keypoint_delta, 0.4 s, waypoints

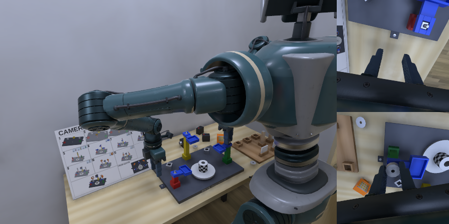R 249 518 819, 3 100 2, -66 3 -75, 25. L -83 560 681, 0 100 0, 48 0 -88, 40. Base. Camera 662, -2 40 92, 100 6 0

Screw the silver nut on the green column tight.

R501500500508501463488500541 L500500500 B500500500
